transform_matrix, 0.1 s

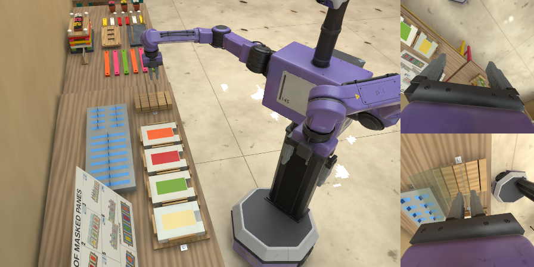R 261 -724 143, -2 1 -100, -84 54 2, 18. L 528 221 423, 0 0 -100, 0 100 0, 94. Base. Camera 1121 405 1054, -54 -50 -68, -70 72 2
right matrix: -0.540 -0.842 -0.018 0.261 -0.842 0.540 0.010 -0.724 0.001 0.020 -1.000 0.143; gripper: 0.018
left matrix: -1.000 -0.001 0.000 0.528 -0.001 1.000 0.000 0.221 0.000 0.000 -1.000 0.423; gripper: 0.094
base: 0.000 0.000 0.000

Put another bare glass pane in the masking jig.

right matrix: -0.540 -0.842 -0.018 0.262 -0.842 0.540 0.010 -0.724 0.001 0.020 -1.000 0.143; gripper: 0.000
left matrix: -1.000 -0.001 0.000 0.528 -0.001 1.000 -0.001 0.221 0.000 -0.001 -1.000 0.423
